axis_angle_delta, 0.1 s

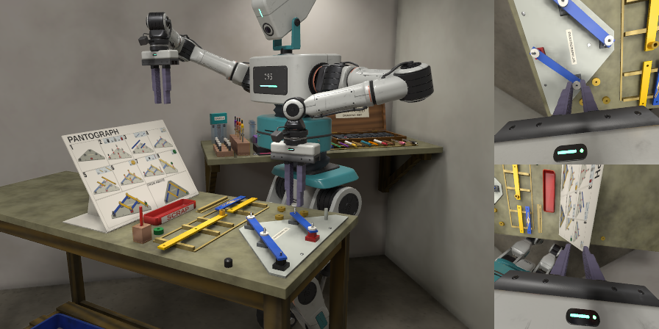R 470 -180 338, 0 0 -100, 42 -91 0, 31. L 299 335 72, 0 0 -100, 44 -90 0, 20. Base. Camera 1026 1241 435, -52 -83 -22, -84 54 -2

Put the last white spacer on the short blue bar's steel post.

left position: 0.0 0.0 -0.2; rotation: -0.14 0.79 0.59 0.4; gripper: 0.0
base: 0.0 0.0 0.0
